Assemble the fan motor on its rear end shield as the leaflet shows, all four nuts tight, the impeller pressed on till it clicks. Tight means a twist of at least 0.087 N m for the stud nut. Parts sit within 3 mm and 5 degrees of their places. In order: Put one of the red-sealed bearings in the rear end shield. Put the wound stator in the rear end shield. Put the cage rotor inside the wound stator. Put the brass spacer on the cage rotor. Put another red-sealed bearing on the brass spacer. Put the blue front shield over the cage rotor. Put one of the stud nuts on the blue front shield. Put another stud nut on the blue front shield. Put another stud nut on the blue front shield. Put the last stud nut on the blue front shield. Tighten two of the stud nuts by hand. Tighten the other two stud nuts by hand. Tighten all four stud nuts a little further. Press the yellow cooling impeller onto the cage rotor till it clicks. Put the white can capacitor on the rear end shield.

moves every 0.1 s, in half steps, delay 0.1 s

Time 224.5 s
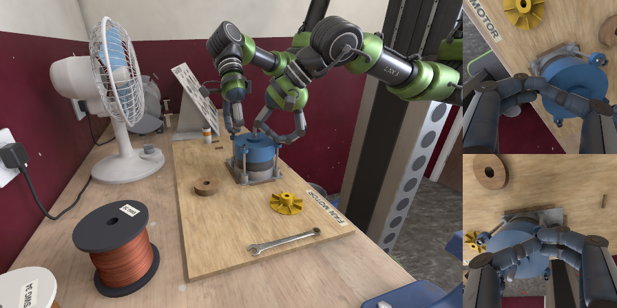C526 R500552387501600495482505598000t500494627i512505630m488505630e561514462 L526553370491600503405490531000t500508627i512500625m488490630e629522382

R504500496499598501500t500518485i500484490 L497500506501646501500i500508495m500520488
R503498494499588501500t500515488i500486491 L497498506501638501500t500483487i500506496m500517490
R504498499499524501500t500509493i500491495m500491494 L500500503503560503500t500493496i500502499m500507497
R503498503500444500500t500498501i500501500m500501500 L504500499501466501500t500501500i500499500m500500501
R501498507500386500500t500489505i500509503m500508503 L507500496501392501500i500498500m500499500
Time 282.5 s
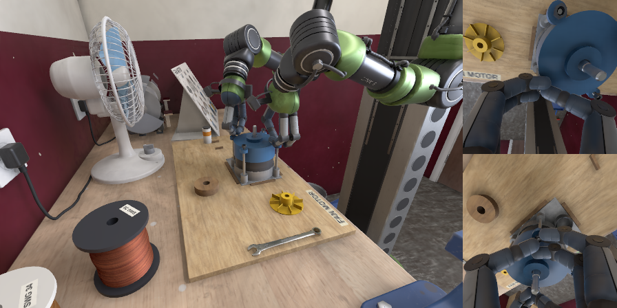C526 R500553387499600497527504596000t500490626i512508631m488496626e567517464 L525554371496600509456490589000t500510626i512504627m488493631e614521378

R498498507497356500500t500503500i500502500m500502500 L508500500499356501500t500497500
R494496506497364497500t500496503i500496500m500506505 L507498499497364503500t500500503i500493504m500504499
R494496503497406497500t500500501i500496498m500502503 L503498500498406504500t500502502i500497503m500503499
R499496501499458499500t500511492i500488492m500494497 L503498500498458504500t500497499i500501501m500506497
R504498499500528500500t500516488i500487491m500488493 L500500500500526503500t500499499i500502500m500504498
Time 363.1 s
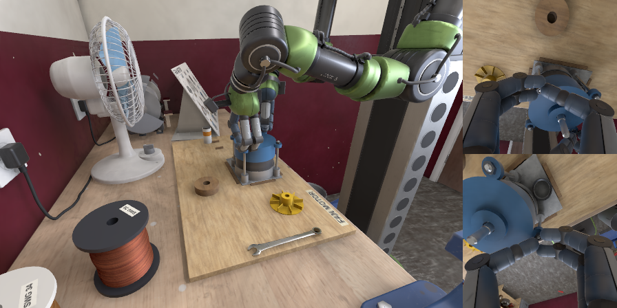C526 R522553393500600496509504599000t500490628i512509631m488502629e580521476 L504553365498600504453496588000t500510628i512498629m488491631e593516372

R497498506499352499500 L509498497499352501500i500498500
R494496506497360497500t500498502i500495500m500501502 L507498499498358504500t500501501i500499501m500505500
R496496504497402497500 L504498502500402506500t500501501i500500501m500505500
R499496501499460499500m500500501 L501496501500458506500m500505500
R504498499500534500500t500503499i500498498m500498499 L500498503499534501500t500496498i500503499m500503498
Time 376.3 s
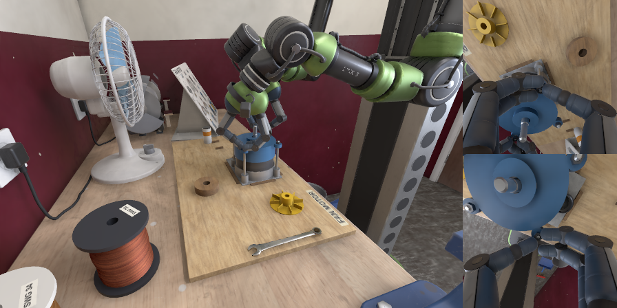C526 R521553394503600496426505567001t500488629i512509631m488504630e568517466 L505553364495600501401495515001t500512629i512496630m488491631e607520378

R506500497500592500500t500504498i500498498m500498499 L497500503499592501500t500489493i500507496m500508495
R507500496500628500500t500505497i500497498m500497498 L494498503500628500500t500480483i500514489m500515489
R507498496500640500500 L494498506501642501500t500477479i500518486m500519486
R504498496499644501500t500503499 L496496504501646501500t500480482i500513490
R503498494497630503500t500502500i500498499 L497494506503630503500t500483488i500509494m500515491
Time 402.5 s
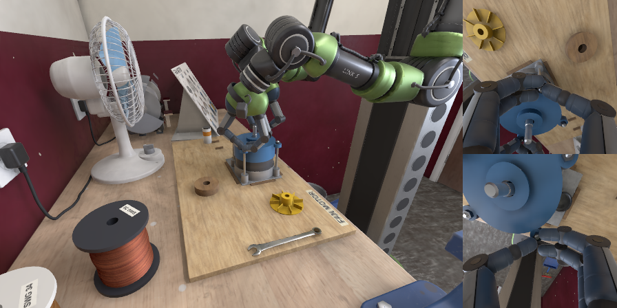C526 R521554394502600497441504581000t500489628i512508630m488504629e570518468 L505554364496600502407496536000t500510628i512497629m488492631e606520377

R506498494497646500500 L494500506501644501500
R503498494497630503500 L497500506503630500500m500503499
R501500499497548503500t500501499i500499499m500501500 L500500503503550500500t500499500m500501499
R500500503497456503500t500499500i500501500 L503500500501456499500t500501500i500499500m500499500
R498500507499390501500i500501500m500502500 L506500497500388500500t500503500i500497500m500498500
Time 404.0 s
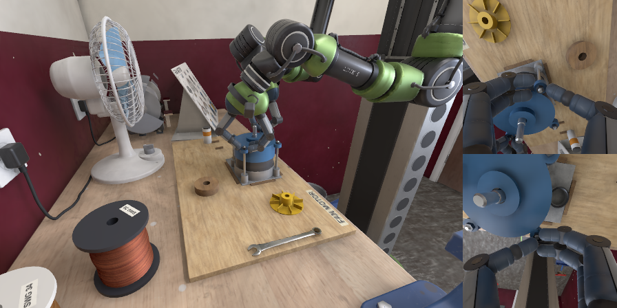C526 R521554394502600496459504591000t500489628i512508631m488503629e573519471 L505554364495600501401495510015t500516630i512485630m488483630e608520378

R502500493497630503500i500497499 Lm500501500
R502500496497548503500t500501500i500499500
R500500503499456501500t500499500i500501500m500501500 Lm500501500
R498500507500388500500t500498500i500502500m500503500 Lm500501500
R497500508500360500500
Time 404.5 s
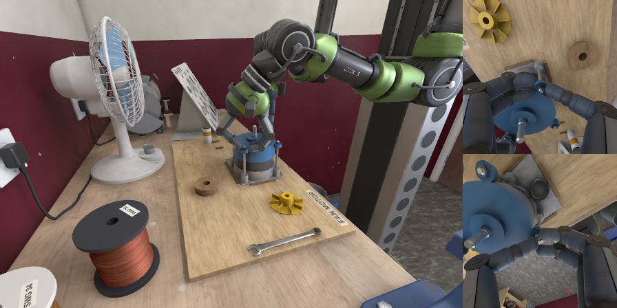C526 R521554393499600496517504598000t500489628i512508631m488502629e580521476 L506554364495600500401495510014t500516630i512485630m488484631e608520378

R497500506499352499500m500502500 Lm500501500
R497498506497358497500t500499502i500495500m500500502
R497498503497402497500t500502499i500497498m500499500
R501498501499460499500
R504498499500534500500t500504498i500496498m500498499 Lm500501501
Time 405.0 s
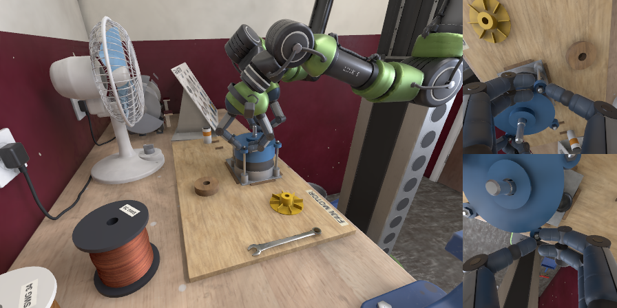C526 R520554395503600497428505569002t500487629i512508631m488504630e568517466 L505554364495600500401495510014t500516630i512485630m488485630e608520378

R507498499501592499500m500498499
R509498497500628500500i500496498m500498499
R507500496499642501500t500503499i500495498m500498499
R506500494499646501500t500504498i500495497m500498499 Lm500499500
R503498494496630501500t500503499i500496498
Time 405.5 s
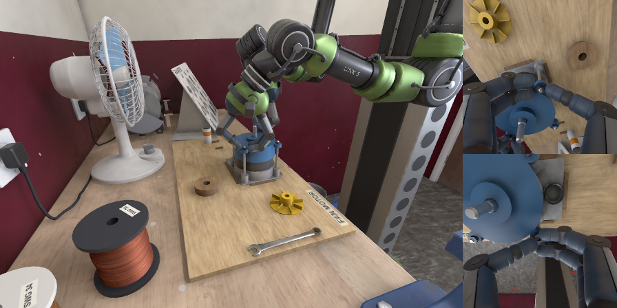C526 R521554394501600497479504598000t500489628i512508631m488502629e576520473 L506554364495600500401495510013t500516630i512485630m488486631e608521378

R500498497496548501500t500501499i500499499m500501500
R500500503499456501500t500499500i500501500
R498500507500388500500t500498500i500502500m500504501 Lm500498501
R498500507500360500500t500496500i500504500m500505500
R497498506497352500500t500495500i500505500m500506500
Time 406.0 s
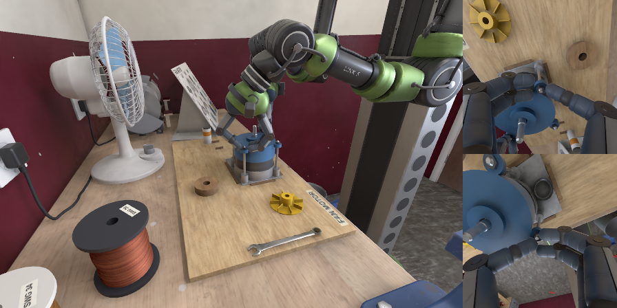C526 R521554394500600496499504600000t500488628i512508631m488502629e578521474 L505554364495600500401495510013t500516630i512485630m488485631e608520378

R496498504497358497500t500494501i500507500m500510501
R497496503497400497500
R500496503499446499500t500499501m500507502
Rt500502501i500501500
hold
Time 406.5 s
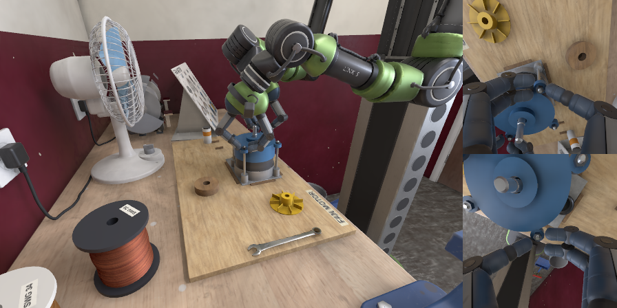C526 R520554395503600496424505564015t500482629i512515631m488513630e567517466 L505554364495600500401495510014t500516630i512485630m488485631e608520378

hold
Lm500499500
R501498499501518499500t500502499i500498499m500499499 L501498501500518500500t500498499i500501500m500501500
R503496497501550499500t500507496i500495498m500495498 L499498501500550500500t500494496i500504498m500505498
R504494496501578499500t500503498i500498499m500498499 L497496500500580500500t500489493i500508496m500508496
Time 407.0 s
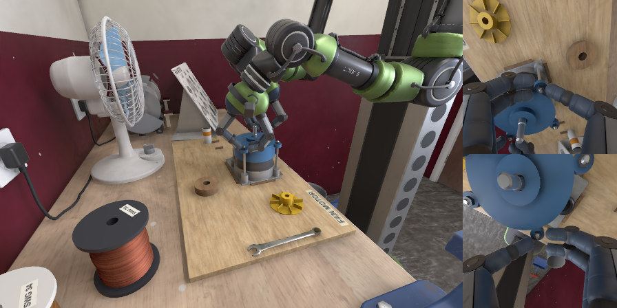C526 R521554395504600497424505564014t500484629i512515630m488515630e567517465 L505554364495600501401495512013t500516630i512485630m488485630e608520378

R507496496500594500500t500507496i500495498m500494498 L496496501501596501500t500488492i500510495m500510495
R506496497499580501500t500497502i500501501m500502501 L496496501501582501500t500504503i500498501m500498501
R504498499499550501500t500497503 L499496501501552501500t500506504i500495503m500496502
Rm500503502 Lt500508506m500496503
Ri500501501 Lt500504502i500497502m500498502
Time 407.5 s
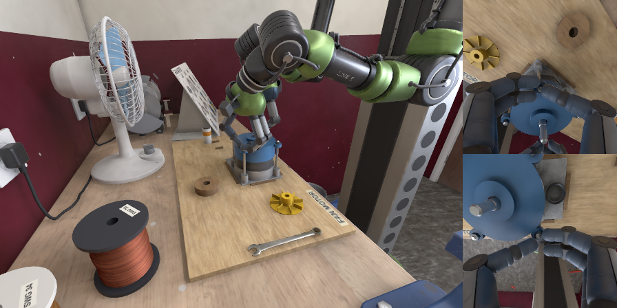C526 R521553394502600496469505595007t500488628i512512630m488512630e574520471 L505553365496600503422495563006t500512628i512490629m488488629e601519375

Lt500501500
R501498501 Lt500499499
Rt500502500i500498500m500498500 Lt500496499i500502500m500503499
R503502503t500505497i500496498m500496498 L501502501t500493496i500504498m500505497
R501504501t500503500i500497500m500497500 L501504501t500497500i500503500m500504500
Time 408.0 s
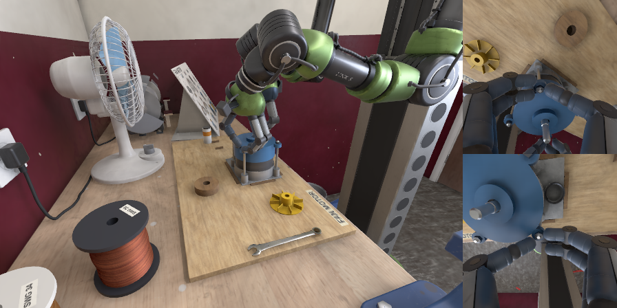C526 R521553394502600496471505596009t500487629i512513630m488513631e575520472 L504553364496600504424495565009t500514629i512488630m488487631e601519374

R501504501t500505500i500495500m500495500 Lt500496501i500505501m500505501
Li500504501m500504501
Rt500498500i500496500m500495500 Lt500501501i500505500m500499500
Rt500501499i500498499m500499499 Lt500497498i500502498m500504498
R501502501t500512492i500490494m500492495
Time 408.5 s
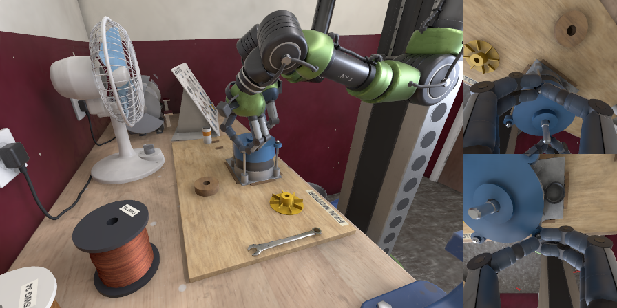C526 R521553394502600496471505596001t500490629i512509631m488507630e575520472 L504554364496600504424494565001t500510629i512494631m488490631e601519374

Rt500521483i500483488m500485489 Lt500496498i500501499
Rt500525476i500478484m500482486
R501500501500502500500t500524477i500477483m500487490 L501502501500502500500t500497499m500505498
R501500501500516500500t500524477i500476483m500489491 L501502501500516500500
R501500501500530500500m500489492 L500502503500530500500t500496498i500501499m500506497
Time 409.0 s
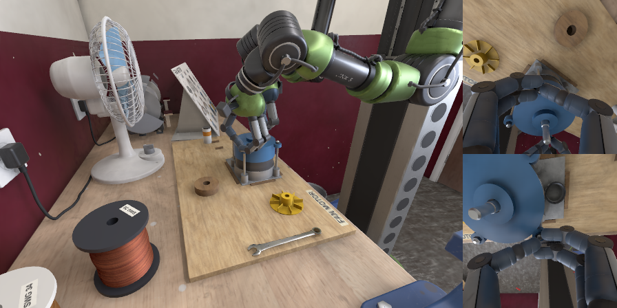C526 R521554393502600496472505596000t500492628i512511631m488498625e575520472 L504554364496600504425494566000t500509628i512495629m488490631e601519374

R501500501500542500500 L500502503500540500500
R503500500499542501500i500475483 L500502503500542500500
R501500501497532500500 L501502504500532500500t500495497i500502499m500507496
hold
Lt500494496i500502499m500508496
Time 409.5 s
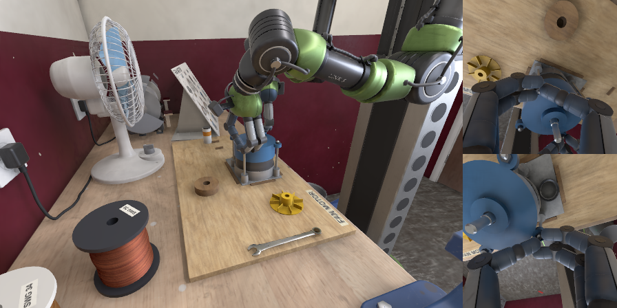C526 R521554393501600495497505600000t500492628i512510631m488497625e578521474 L504554365497600505444494582000t500508628i512496628m488490631e597517373

hold
Lt500493496i500502499m500509496
hold
R501500501500508500500 L503502503500506500500t500492495i500502499m500510495
R501500501500524500500 L503502503500514500500
R501500501500536500500 L503502503500520500500t500491494i500503498
R503500500500544500500 L503502503500524500500
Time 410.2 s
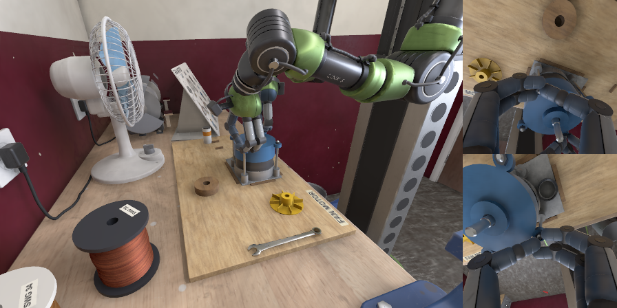C526 R521554393500600495504505600000t500492628i512510631m488497625e579521475 L504554365497600505447494585000t500508628i512498628m488490631e596517372

R501500501499538501500 L503502503500522500500t500490494m500511494
R501500501499524501500
Lt500489493i500503498m500512493
hold
Lt500488492i500504498m500513493
